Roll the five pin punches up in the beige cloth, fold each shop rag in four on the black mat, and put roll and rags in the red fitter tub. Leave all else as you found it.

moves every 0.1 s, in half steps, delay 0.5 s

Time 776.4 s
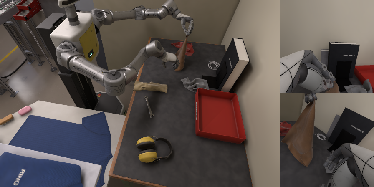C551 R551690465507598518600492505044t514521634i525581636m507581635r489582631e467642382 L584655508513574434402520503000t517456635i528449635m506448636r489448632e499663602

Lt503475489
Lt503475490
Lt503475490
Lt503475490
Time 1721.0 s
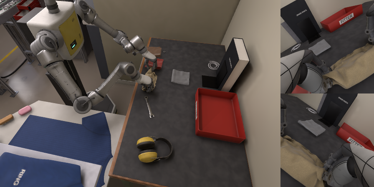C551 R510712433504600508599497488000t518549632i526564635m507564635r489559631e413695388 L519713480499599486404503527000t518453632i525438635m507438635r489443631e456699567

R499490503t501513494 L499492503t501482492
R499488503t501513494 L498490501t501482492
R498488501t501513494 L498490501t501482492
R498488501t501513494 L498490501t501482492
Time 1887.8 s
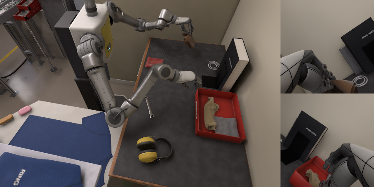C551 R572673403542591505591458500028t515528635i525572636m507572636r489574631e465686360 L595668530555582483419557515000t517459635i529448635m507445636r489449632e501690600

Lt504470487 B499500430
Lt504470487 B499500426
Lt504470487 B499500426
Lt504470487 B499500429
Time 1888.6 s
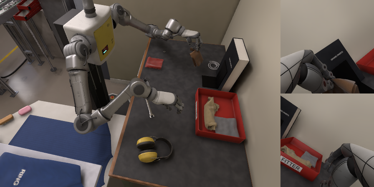C551 R535673358542591492586458471028t515528635i525572636m507572636r489574631e416686351 L597668472547582467428557540000t517459635i529448635m507445636r489449632e531690565

Lt504470487 B500500479
Lt504470487
Lt504470487
Lt504470487
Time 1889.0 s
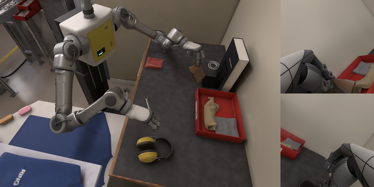C551 R507673338540591484579458456028t515528635i525572636m507572636r489574631e391686354 L589668438540582459437557553000t517459635i529448635m507445636r489449632e542690544

Lt504470487
Lt504470487
Lt504470487
Lt504470487
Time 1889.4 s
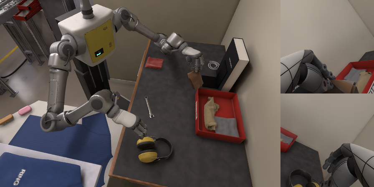C551 R499673333539591482577458451028t515528635i525572636m507572636r489574631e385686355 L586668429538582457440557556000t517459635i529448635m507445636r489449632e543690539

Lt504470487
Lt504470487
Lt504470487
Lt504470487
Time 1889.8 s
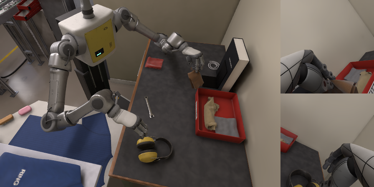C551 R499673333539591482577458451028t515528635i525572636m507572636r489574631e386686355 L586668430538582457440557556000t517459635i529448635m507445636r489449632e543690539

Lt504470487
Lt504470487
Lt504470487
Lt503471488i493512495
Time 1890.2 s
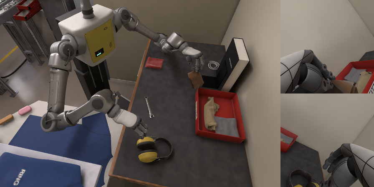C551 R499673333538591482577458452028t515528635i525572636m507572636r489574631e386686355 L586668430538582457440557556000t517459635i529448635m507445636r489449632e543690539

L497498499500498500500t503475490i493510495m499508496
L494498496501496502500t502478492i494509496m499507497
L491500491502494504500t502481493i495508497
L490500487502492504500t502482494
L488500483504488505500t502483494i496509496m499506497
L486500480505486506500t502484495
L485500476503484507500t502484495i497508497
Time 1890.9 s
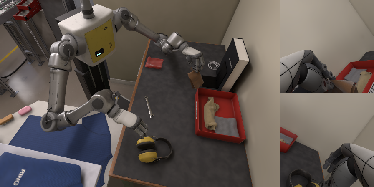C551 R499673333538591482577458452028t515528635i525572636m507572636r489574631e386686355 L586668429538582458439557555000t517459635i526447635m507446636r489449632e543690538

L483500477503484507500t502484495m500505498
L483500477505484506500t502484495
L483502477506484508500t502485495
L485500476506484508500t502485495
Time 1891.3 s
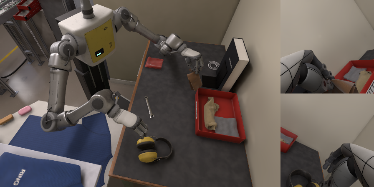C551 R499673333538591482577458452028t515528635i525572636m507572636r489574631e386686355 L584668426538584462433553552000t517460635i526447635m506446636r489449632e544691529

L485500476505484506500t502485495
L484500479505484506500t502485495i497507497
L484502479503486507500t502485495
L485500476503486507500t502485495e495486452
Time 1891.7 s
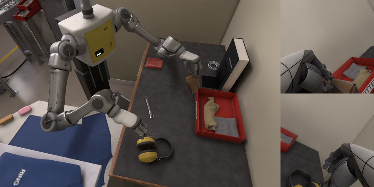C551 R499673333538591482577458451028t515528635i525572636m507572636r489574631e386686355 L581669421537587469424548545000t517460635i526447635m507446636r489449632e543690517

L486500478505484506500t502485496e495484452
L486500480505486506500t502484496
L488500483503488507500t502484496
L491498489502490504500t502484495
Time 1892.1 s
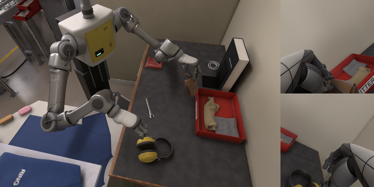C551 R499673333538591482577458451028t515528635i525572636m507572636r489574631e386686355 L577670415535591476417542537000t517460635i526447635m507446636r489449632e542689505

L493500494501494502500t502484495i498508497m500506498
L497498497501496502500t502484495
L498498501t502484495
Lt502484495
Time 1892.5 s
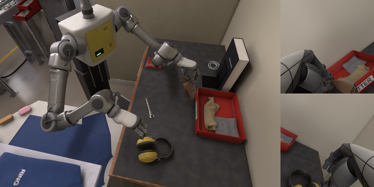C551 R499673333538591482577458451028t515528635i525572636m507572636r489574631e386686355 L574671410532593484411536528000t517460636i525447635m507446636r489449632e540686496

Lt502483495
Lt502483495
Lt502483495
Lt502483495m499506497
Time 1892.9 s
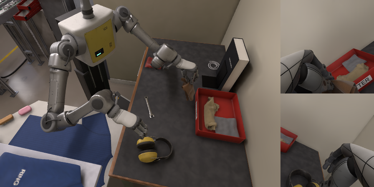C551 R499673333539591482577458451028t515528635i525572636m507572636r489574631e386686355 L573671409531594485409534525000t517460636i526447635m507446637r489449632e539685493

L501498506t502483495
Lt502483495
Lt502483495
Lt502483495
Lt502483495
Lt502483495
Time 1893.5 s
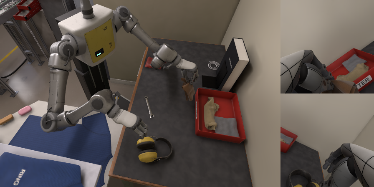C551 R499673333539591482577458451028t515528635i525572636m507572636r489574631e386686355 L573671409531594485409534525000t517460636i526447635m507446637r489449632e539686493

Lt502483495
Lt502483495
L499500503t502483495
L501504502t502483495
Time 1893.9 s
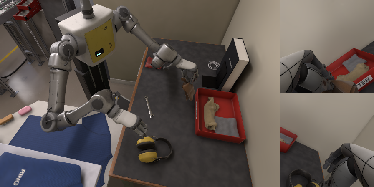C551 R499673333539591482577458451028t515528635i525572636m507572636r489574631e386686355 L573671409531594485409534525000t517460636i526447635m507446637r489449632e539686493

L501508502t502483495
L501512502t502483495
L501514502t502483495
L501518502t502483495
L503522501t502483495
L503522501501500502500t502483495
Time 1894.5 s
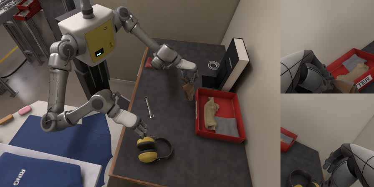C551 R499673333539591482577458451028t515528635i525572636m507572636r489574631e386686355 L573672409531594485409534525000t517460636i526447635m507446637r489449632e539686493

L503522501t502483495
L503522501t502483495
L503520501t502483495
L504520500t502483495e502504508
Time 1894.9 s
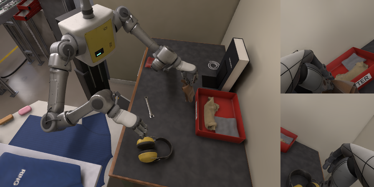C551 R499673333539591482577458451028t515528635i525572636m507572636r489574631e386686355 L574676408531594485409534525000t517460636i526447635m507446637r489449632e538688495

L506522499t502483495
L507522501t502483495
L509518500499502503500t502483495
L511516499t502483495
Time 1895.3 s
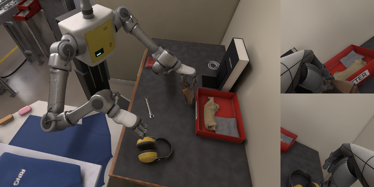C551 R499673333539591482577458451028t515528635i525572636m507572636r489574631e386686355 L574681408531594486409533525000t517460636i526447635m507446637r489449632e537690496

L513516499t502483495
L515516500t502483495
L519512498501500502500t502483495
L522508499t502483495
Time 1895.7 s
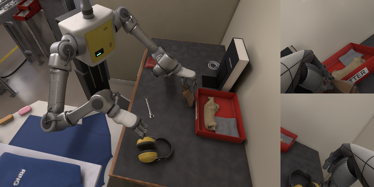C551 R499673333539591482577458451028t515528635i525572636m507572636r489574631e386686354 L576686407530594486409533526000t517460636i526447635m507446637r489449632e537692498

L522506499t502483495
L522504499498500501500t502483495
L522502499499500503500t502483495
L522502499t502483495
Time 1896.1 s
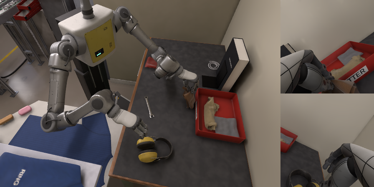C551 R499673333539591482577458452028t515528635i525572636m507572636r489574631e386686355 L579690406529595486409532526000t517460636i526447635m507446637r489449632e537692498

L522504501t502483495
L522504501500500500500t502483495
L522504499501500502500t502483495
L522504499t502483495
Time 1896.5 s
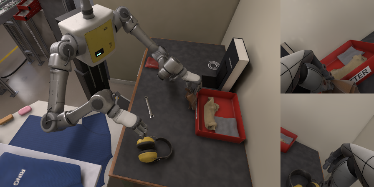C551 R499673333539591482577458451028t515528635i525572636m507572636r489574631e386686355 L584691405528595486408530526000t517460636i526447635m507446637r489449632e537691498

L522504499t502483495
L522504499t502483495e508488498
L522504499t502483495
L523504498t502483495
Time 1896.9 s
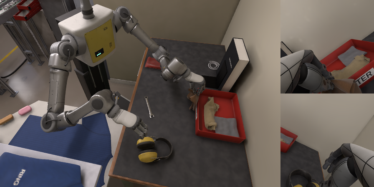C551 R499673333539591482577458451028t515528635i525572636m507572636r489574631e386686355 L590693404526596487408529526000t517460636i526447635m507446637r489449632e538689497

L522504499t502483495
L522506499499500503500t502483495
L522506499t502483495
L522504499t502483495
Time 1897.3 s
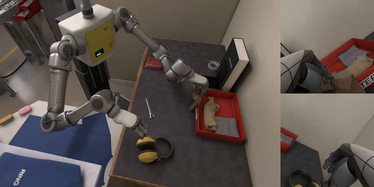C551 R499673333539591482577458451028t515528635i525572636m507572636r489574631e385686355 L594694403526596487408529526000t517460636i526447635m507446637r489449632e540687497

L522504499t502483495
L522504499499500498500t502483495
L522506499t502483495
L520506500498500496500t502483495
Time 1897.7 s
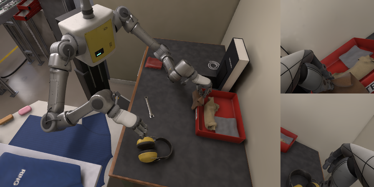C551 R499673333539591482577458451028t515528635i525572636m507572636r489574631e386686355 L599696403525596487407527526000t517460636i526447635m507446637r489449632e541686496

L520506500t502483495
L521506502498500496500t502483495
L520506500498500496500t502483495
L522506499498500496500t502483495
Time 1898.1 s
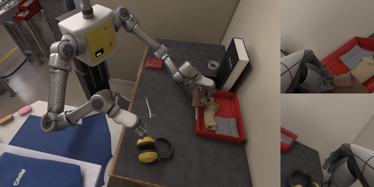C551 R499673333539591482577458451028t515528635i525572636m507572636r489574631e385686355 L604697402525596487408528526000t517460636i526447635m507446637r489449632e541684495

L521506497498500496500t502483495
L520506500498500496500t502483495
L520506500498500496500t502483495
L520506500498500496500t502483495
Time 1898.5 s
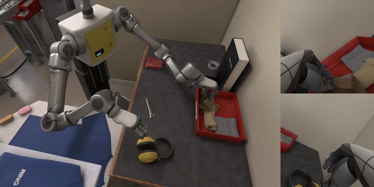C551 R499673333539591482577458451028t515528635i525572636m507572636r489574631e385686355 L609699401527595486408530526000t517460636i526447635m507446637r489449632e541684495

L520506500498500496500t502483495
L520506500498500496500t502483495
L518506501t502483495
L515506500498500496500t502483495
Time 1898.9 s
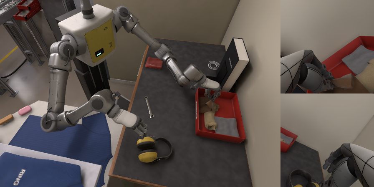C551 R499673333539591482577458451028t515528635i525572636m507572636r489574631e385686355 L613701400529595486409532526000t517460636i526447635m507446637r489449632e542683494

L513504500t502483495
L510502502t502483495
L505500502t502483495
Lt502483495
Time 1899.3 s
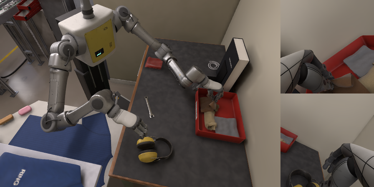C551 R499673333539591482577458451028t515528635i525572636m507572636r489574631e385686355 L618703399531594485410534526000t517460636i526447635m507446637r489449632e542682492

Lt502483495
Lt502483495
Lt502483495
Lt502483495
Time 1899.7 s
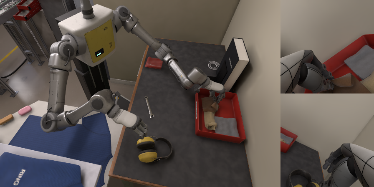C551 R499673333539591482577458451028t515528635i525572636m507572636r489574631e385686355 L621704398532593485410535525000t517460636i526447635m507446637r489449632e542681491

L502498504t502483495
L503500503499500498500t502483495
L507502501t502483495
L512506501499500498500t502483495
L513506500t502483495e504488489
L513506500499500498500t502483495
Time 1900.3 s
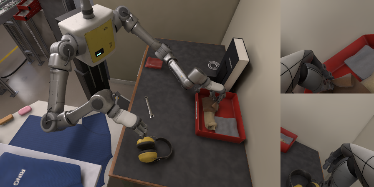C551 R499673333539591482577458451028t515528635i525572636m507572636r489574631e385686355 L621704398533593485410536525000t517460636i526447635m507446637r489449632e542681491

L514506502498500496500t502483495
L514506502t502483495
L513506500499500498500t502483495
L513506500499500498500t502483495
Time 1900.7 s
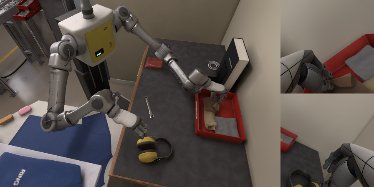C551 R499673333539591482577458451028t515528635i525572636m507572636r489574631e385686355 L624705398534593485410537525000t517460636i526447635m507446637r489449632e542680490

L513506499499500498500t502483495
L513508499t502483495
L512508501t502483495
L512508503t502483495
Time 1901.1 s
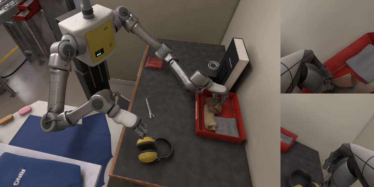C551 R499673333539591482577458452028t515528635i525572636m507572636r489574631e385686355 L627707397535592484411538525000t517460636i526447635m507446637r489449632e542679489

L513508500t502483495
L513508500t502483495
L512508501t502483495
L510508502t502483495
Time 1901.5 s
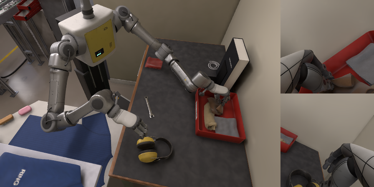C551 R499673333539591482577458451028t515528635i525572636m507572636r489574631e385686355 L630709397536592484411539525000t517460636i526447635m507446637r489449632e542677486

L508508503t502483495
L507506501t502483495
Lt502483495
L500500504t502483495
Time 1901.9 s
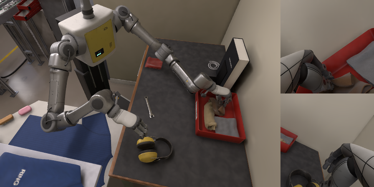C551 R499673333539591482577458451028t515528635i525572636m507572636r489574631e385686355 L633712396536592484411539525000t517460636i526447635m507446637r489449632e541676483

Lt502483495
Lt502483495
Lt502483495
Lt502483495
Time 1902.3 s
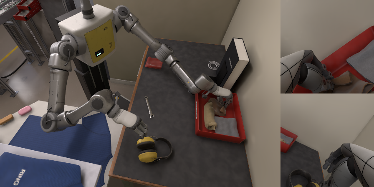C551 R499673333539591482577458451028t515528635i525572636m507572636r489574631e385686355 L635713395536592484411539525000t517460636i526447635m507446637r489449632e540674481

Lt502483495
L497498503t502483495
Lt502483495
Lt502483495
Lt502483495
Lt502483495
Lt502484495
L499496503499500498500t501488496i498504499m500502498r500496500
L502496504498500496500t500497497i500493501m500494498r500490501
L503496503498500496500t500504498i500490500m500489500r500491500
L502496504498500496500t501495499i499500499m499501499r500499500
L501494502498500496500t500499500i499500499m500501500r500500499
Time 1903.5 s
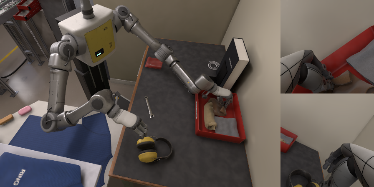C551 R499673333539591482577458451028t515528635i525572636m507572636r489574631e385686355 L635713396536592484411539525000t517460636i526446635m507446637r489449632e540674481

L501496502498500496500t500501500i499498500m500499499r500497500
L501494502498500496500t499507499i499492499m500492499r500492500
L501496502498500496500t500502500i500499500m500498500r500499500
L501494502498500496500t500502500i500498500m500498500r500498500
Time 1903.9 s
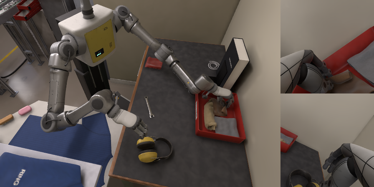C551 R499673333539591482577458451028t515528635i525572636m507572636r489574631e385686355 L636713395538591483412541524005t517460634i526439636m507438636r489440632e540674481

L501494502498500496500t500502500i500498500m500498500r500497500
L503492503t499506500i500493500m500493500r500492500
L503490503499498498500t500501500i500499500m500499500r500498500
L503486503t499503500i500498500m500498500r500497500
